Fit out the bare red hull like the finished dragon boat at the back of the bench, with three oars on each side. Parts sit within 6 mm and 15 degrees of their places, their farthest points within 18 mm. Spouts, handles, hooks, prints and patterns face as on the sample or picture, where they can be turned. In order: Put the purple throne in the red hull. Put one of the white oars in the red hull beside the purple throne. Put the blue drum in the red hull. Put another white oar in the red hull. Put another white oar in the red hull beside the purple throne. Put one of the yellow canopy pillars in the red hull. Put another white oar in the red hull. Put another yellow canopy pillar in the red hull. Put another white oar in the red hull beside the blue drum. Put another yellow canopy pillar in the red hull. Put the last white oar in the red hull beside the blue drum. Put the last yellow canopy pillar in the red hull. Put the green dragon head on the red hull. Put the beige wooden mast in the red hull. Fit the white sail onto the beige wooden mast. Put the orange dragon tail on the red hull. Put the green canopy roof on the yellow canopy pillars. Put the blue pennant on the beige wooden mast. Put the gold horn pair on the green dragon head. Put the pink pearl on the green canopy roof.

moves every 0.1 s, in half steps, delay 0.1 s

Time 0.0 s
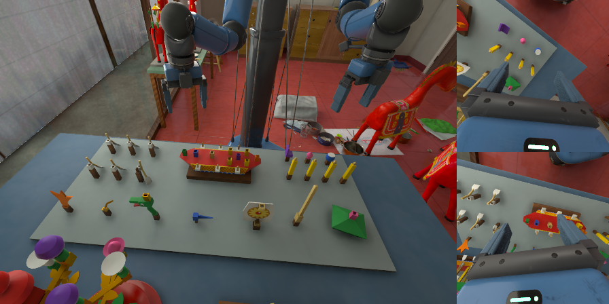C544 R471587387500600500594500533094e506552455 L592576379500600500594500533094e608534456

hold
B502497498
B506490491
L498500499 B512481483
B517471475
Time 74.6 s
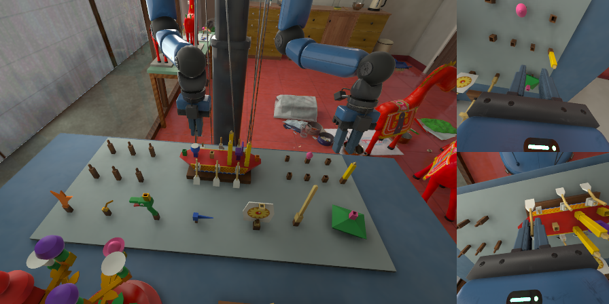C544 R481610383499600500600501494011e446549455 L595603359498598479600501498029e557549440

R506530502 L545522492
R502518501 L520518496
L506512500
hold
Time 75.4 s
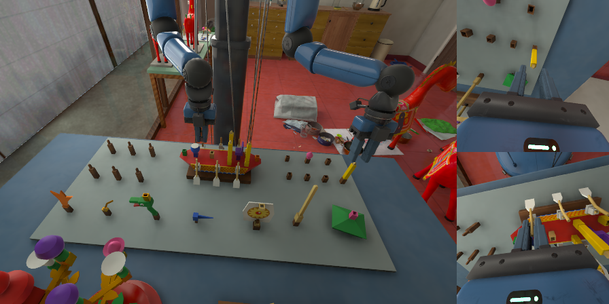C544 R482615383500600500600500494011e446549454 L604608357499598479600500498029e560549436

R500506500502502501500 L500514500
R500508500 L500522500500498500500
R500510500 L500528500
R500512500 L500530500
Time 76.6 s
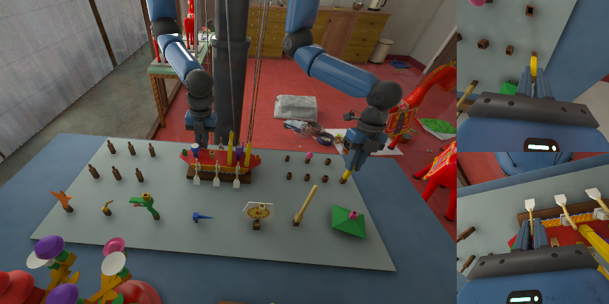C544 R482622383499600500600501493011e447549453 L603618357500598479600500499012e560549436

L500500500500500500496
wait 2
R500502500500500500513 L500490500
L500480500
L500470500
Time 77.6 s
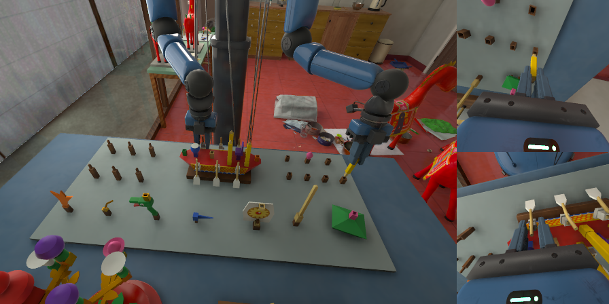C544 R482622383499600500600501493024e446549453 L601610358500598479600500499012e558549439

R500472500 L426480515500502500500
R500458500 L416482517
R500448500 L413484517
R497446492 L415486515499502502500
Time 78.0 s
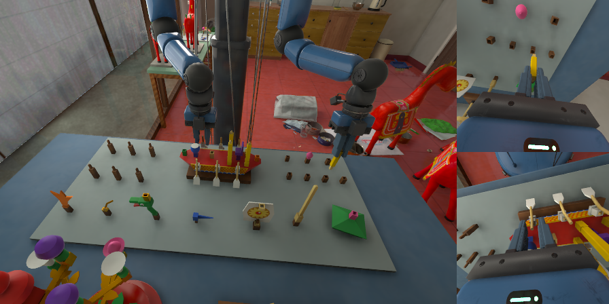C544 R482615383500600500600500493024e446549454 L584605361501598479600499498012e553549449

R490448478497500500505 L415486515499504502500
R477458450496500499500 L415486515
R465470424493500499500 L416486517502502501500
R459482408491500498500 L415486515502504501500
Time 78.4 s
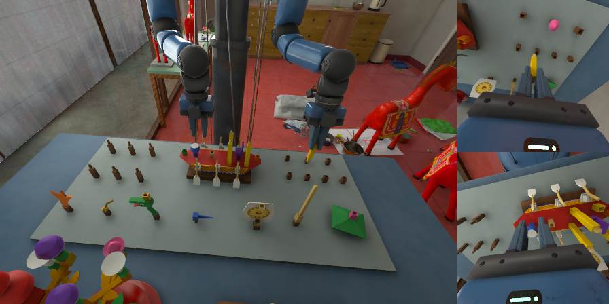C544 R479605376500600498600499493029e448549449 L565602365500598479600499497012e554548457

R457488401490500499500 L415486515
R457494401490500499500 L415484515
R456494402489500498500 L415484515499502502500
R456494402487500499500 L415486515499504502500
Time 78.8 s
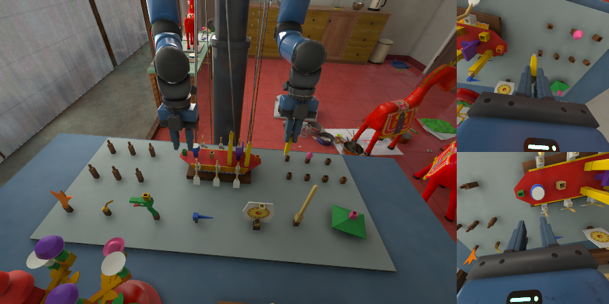C544 R469603354502600491600497493029e451548436 L547599368500598479600499495012e558548460

R456494402487500499500 L415486515
R456496402489500498500 L419488514502502501500
R459498405489500498500 L426492512
R464502417 L441500509
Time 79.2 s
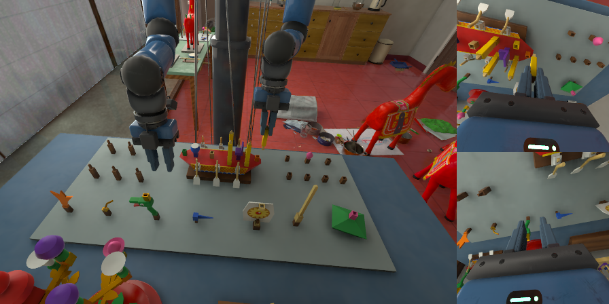C544 R459602332503598482600495493029e450544421 L529596372500598479600499493012e562548456

R471508437494500500500 L457506507
R482512463 L476512506
R493514486 L492512503
R500508497
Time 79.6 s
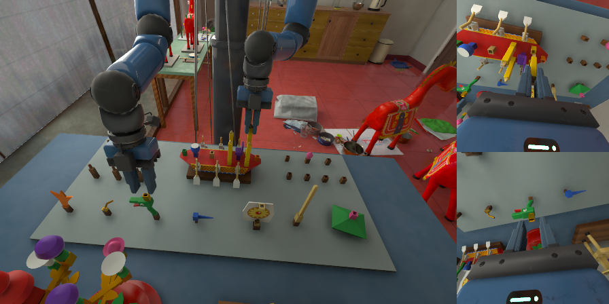C544 R454604320504598479600495494029e449541413 L521598373499598479600499493012e562549454

L502502501
hold
hold
R500506500 L498502499
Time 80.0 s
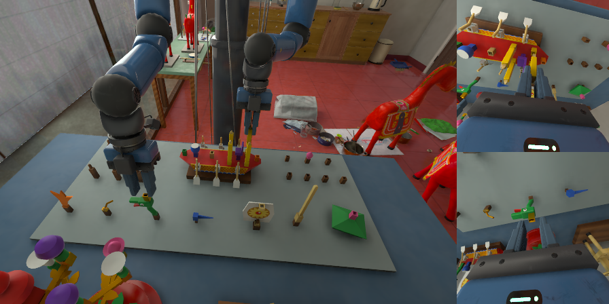C544 R454604320503598479600495494029e449541412 L521598373499598479600499493012e562549454

R500510500 L498506499
R500516500 L500508500499500502500
R500520500 L500510500
R502520501 L500512500
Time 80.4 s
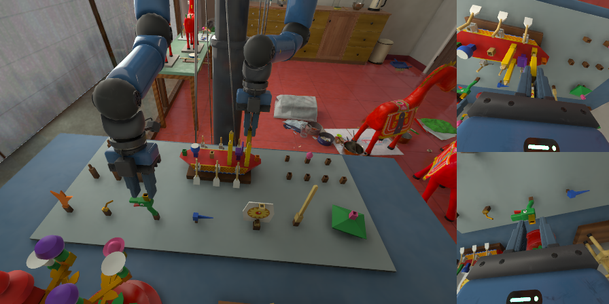C544 R454607320503598479600495494029e449541412 L521600373499598479600500493012e562548454

R502518501 L500514500
R500514500 L500516500
R498510499500500500479 L500518500
R500506500 L500516500
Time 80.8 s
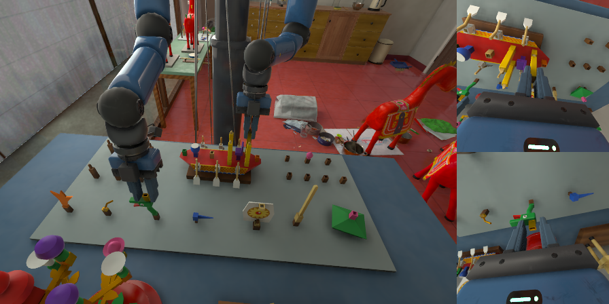C544 R454611320503598479600495494029e449541411 L521603373499598479600500493012e562548454

R500504500 L500514500
hold
R500500500 L500504500
hold
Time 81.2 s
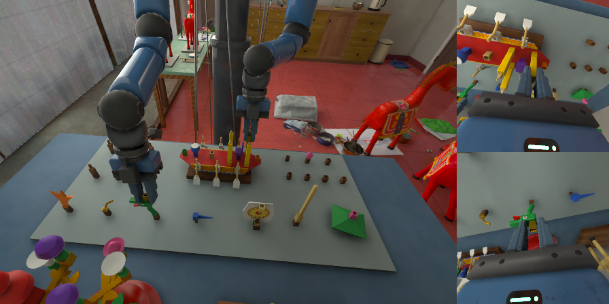C544 R454612320503598479600495494013e449541411 L521605373499598479600500493012e562548454

hold
hold
R500500500501500498495
hold
R500500500500500500504
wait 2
R500490500 L500504500500500500513
R500480500 L500502500
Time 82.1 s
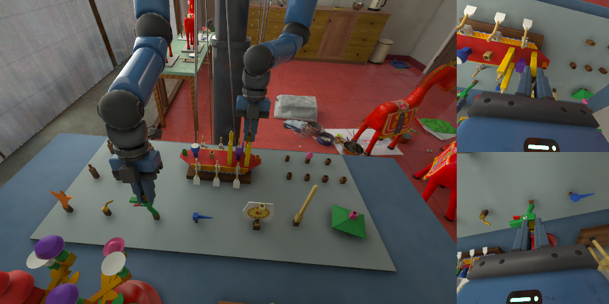C544 R454611320504598479600495494013e449541412 L521605373499598479600500493012e562548454

R500470500
R502464504 L500500500
R504464517
R511468533 L500496500
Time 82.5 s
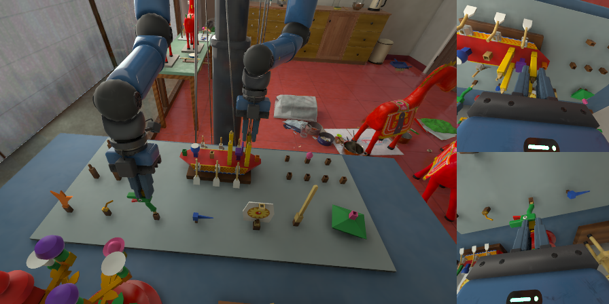C544 R454605321504598479600495494013e449542414 L521605373499598479600500493025e562548454

R516472554 L500484500
R520472571500500503500 L500470500
R522474578 L502458501
R522476581500502503500 L503452497
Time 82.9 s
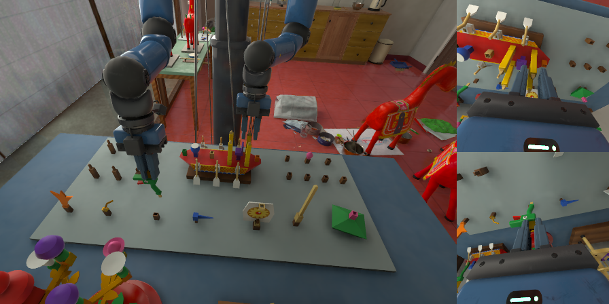C544 R458598334502598479600496494013e450547428 L521600373499598479600500493025e562549454

R522478581 L511458478498498499500
R523480579502500504500 L526468456
R523480579 L540476431497496500500
R523480579 L553482413494492500500
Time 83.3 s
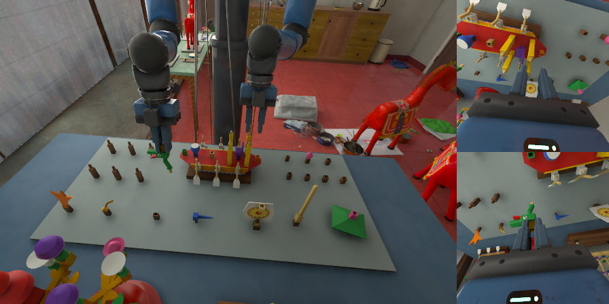C544 R463593352500598479600499493013e449549444 L525592367499598478600500494025e558549449

R522482575502500501500 L558484404492492501500
R518486567 L558484404490492499500
R515496553502500501500 L558484404491492498500
R511504539 L558484404493492499500
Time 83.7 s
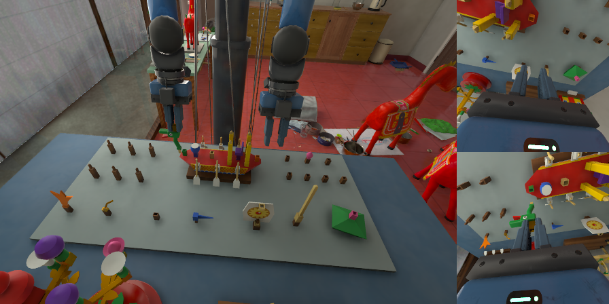C544 R467590367499598479600500493013e446549456 L537588346500596472600500500025e554549436

R506510521 L558484404492492501500
R503512505 L555488407490492499500
L547494419
R500502500 L538500435496496499500
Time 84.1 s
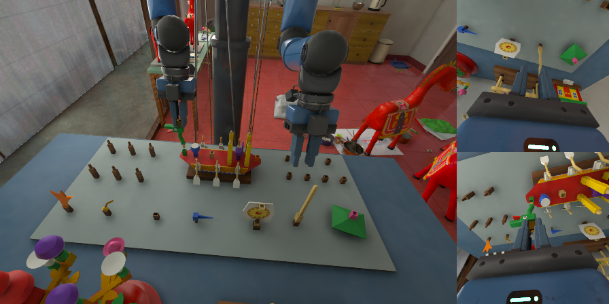C544 R468592371499598480600500493013e445549458 L549586326502594467600500506025e554547421

L524508460
L510512485
L501508496
hold
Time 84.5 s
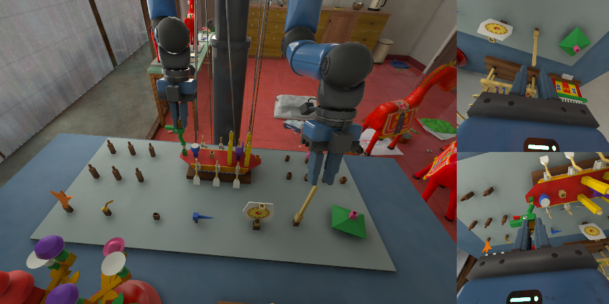C544 R468592371499598480600500493013e445549458 L554588318502594466600500507025e555546417

hold
R500500500
L500502500
R500502500 L500506500500502500500
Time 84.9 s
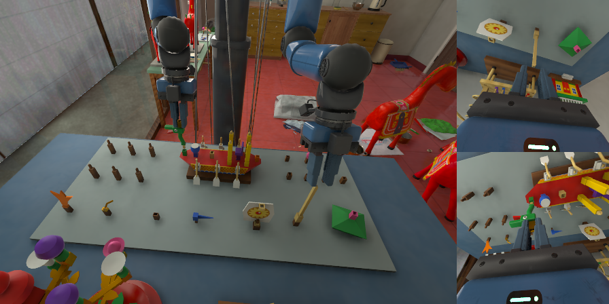C544 R468592371499598480600500493013e445549458 L554588318502594466600500507025e555546417

R500506500 L500512503500506500500
R500508500 L500518503500506500500
R500510500 L500524500500504500500
R500512500 L500526500
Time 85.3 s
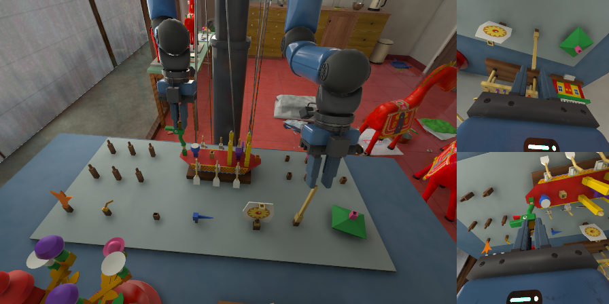C544 R468593371499598480600500493013e445549458 L554591318501594466600500504025e555546417

R500514500 L500524500
R500516500 L500518500
R500518500 L500512500500500500475
R500516500 L500508500
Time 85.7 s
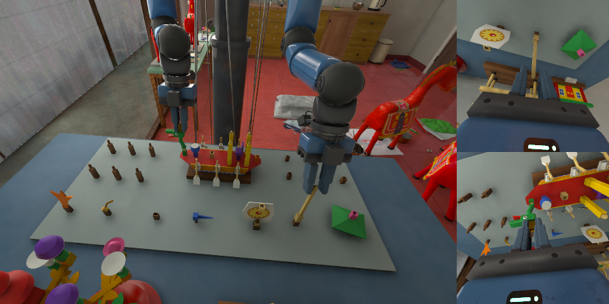C544 R468596371499598480600500493013e445549459 L554596318501594466600500503025e555546418

R500514500
hold
hold
L500500500
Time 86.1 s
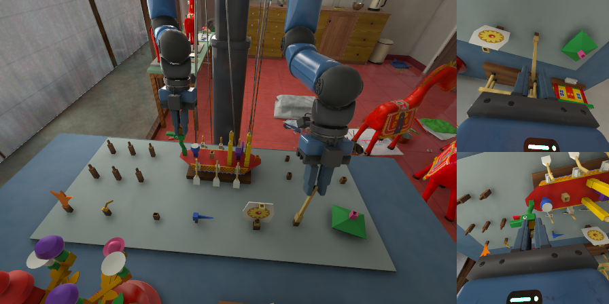C544 R468598371499598479600500493013e445549459 L554596318501594466600500503007e555546418

hold
hold
hold
R500504500502500501513 L500490500
L500478500
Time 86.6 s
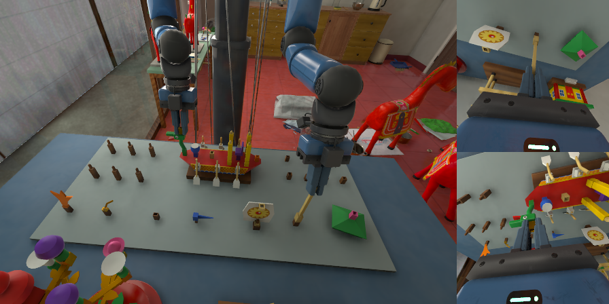C544 R468598371498598480600500493013e445549459 L554596318501594466600500503006e555546418

R500502500 L497466500
L493460502
L478462510500502500500
R500496500 L459466520
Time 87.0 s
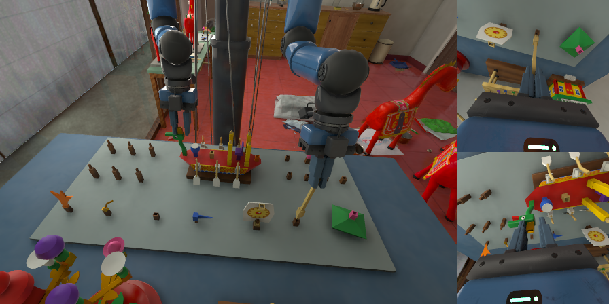C544 R468598371498598480600501493026e445549459 L552588319501594466600500503006e554546418

R500484500 L438470528500502500500
R498472499 L424472535
R494462498 L420472539500502500500
R485456492500504500494 L420472539500504500500
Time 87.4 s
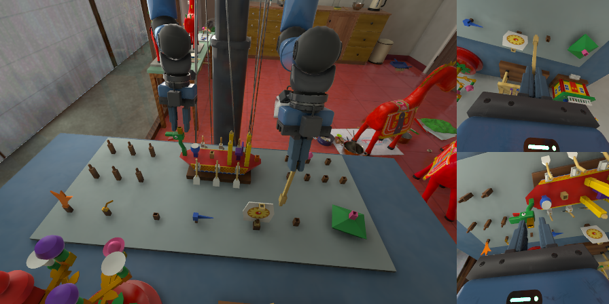C544 R468593371498598480600501493026e445549458 L536581326501594465600500502006e551547422

R463466478501516498500 L420476539502504501500
R441484461503528500500 L420476539502504501500
R422502450504542498500 L422474540500504500500
R413514445504554498500 L422474543500504500500
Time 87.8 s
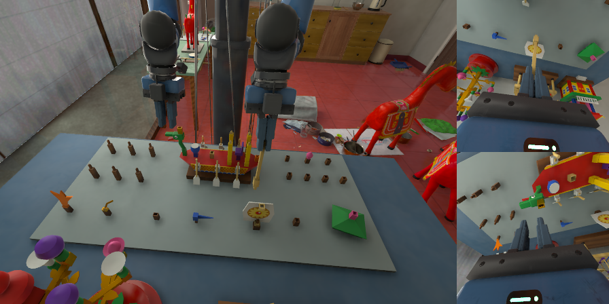C544 R456589363495598483596500473020e448549451 L519576335500594465600499499006e548547425

R410520445506560500500 L423474544
R410522445506562500500 L424474547502504501500
R410522445504562498500 L427474550
R410522445503562497500 L431474554500504500500
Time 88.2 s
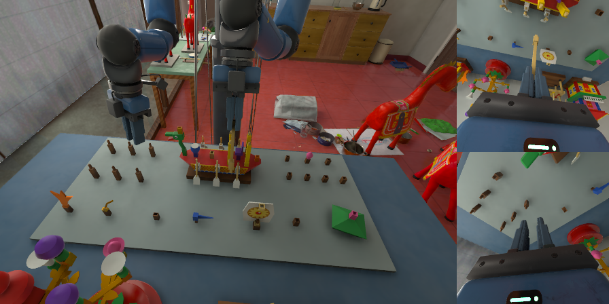C544 R436594351491599490574500433020e447548436 L502570346499594466600500496006e544547426

R412522446503564497500 L438474558
R413522445503564497500 L449478561502504501500
R413522445501562496500 L467484564
R413522445501560496500 L487492563500502500500
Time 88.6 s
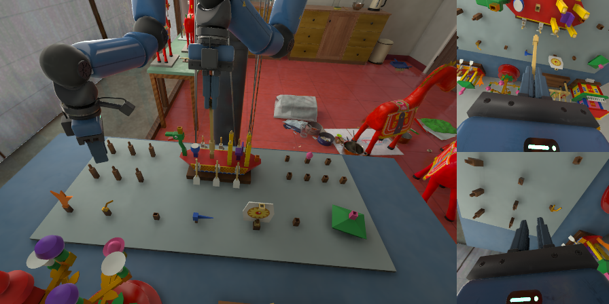C544 R416599339491600497535500406020e440543419 L491565359498594466600500494006e542548429

R417522446501558496500 L499510552500502500500
R422522447501552496500 L503532542
R432524453500538497500 L503544527
R447526461498522499500 L502548513
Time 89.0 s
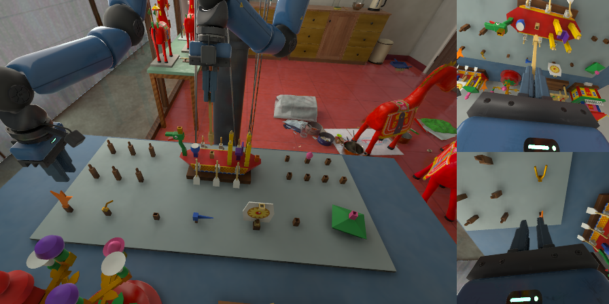C544 R399604328495600501497501400020e430533401 L491571369498594466600500493006e547549436

R467524477497510500500 L500538506
R487518491 L500524503
R497510497
R500502500 L502502501
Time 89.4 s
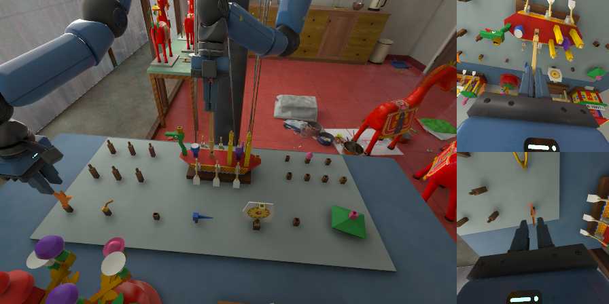C544 R394608325495600501493500400020e426528396 L491577369498594466600500493006e550549438

hold
hold
L500502500
L500504500
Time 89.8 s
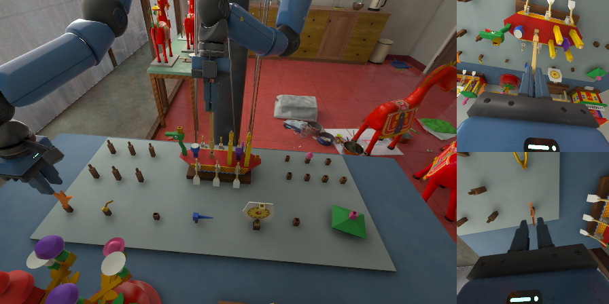C544 R394608325494600500493500400020e426528396 L491577369498594466600500493006e550549438

L502508501
L502510501500498500500
L502512501
L499514502
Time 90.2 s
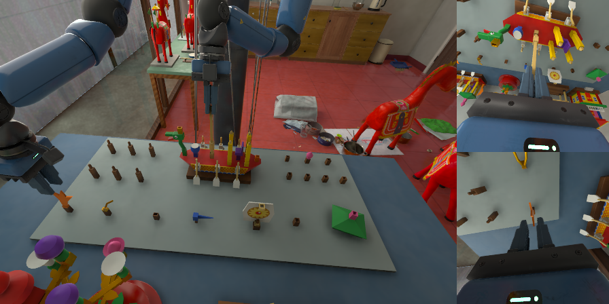C544 R394608325494600500493500400020e426528396 L491579369498594466600500494006e550549438

L500516500
L500516500
L500516500
L500516500
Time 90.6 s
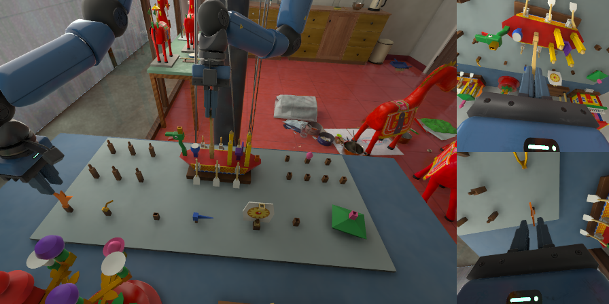C544 R394608325494600500493500400020e426528396 L491582370498594466600500494006e551549439

L500510500
hold
hold
L500506500501500498513
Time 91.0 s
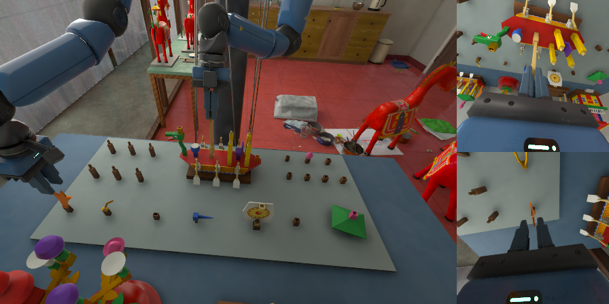C544 R395608325494600500493500400020e426528396 L491583370498594465600500494006e551549439

L500504500
L500502500
hold
L501498498
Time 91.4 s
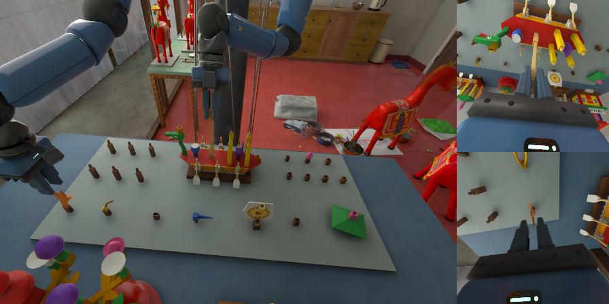C544 R394608325494600500493500400020e426529396 L491583369499594466600499494019e551549439

L500494500
L500486500
L500474500
L500460500
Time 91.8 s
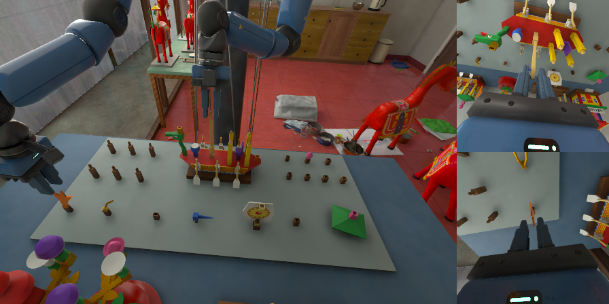C544 R394608325494600500493500400020e426528396 L491580369499594466600499494019e550549438

L503452497500502500500
L506462481499508502500
L509478463499514502512
L515500444494530500500
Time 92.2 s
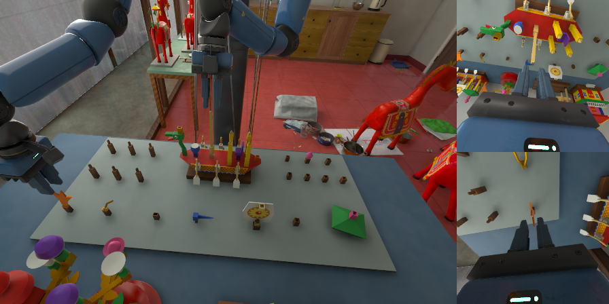C544 R394608325495600500493500400020e426528396 L492572365496594465599500488019e548549436

L518520428492546501500
L522534421492558503500
L526540416490566505500
L532544419489568506500
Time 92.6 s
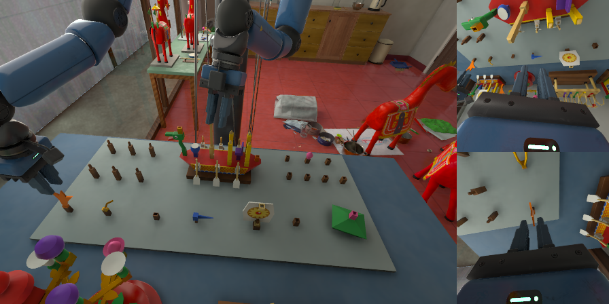C544 R394608325494600500493500400020e426528396 L497579348479591465586500449031e550549433

L536544423488568508500
L542544428489570509500
L548544430492570509500
L554544436495568509500
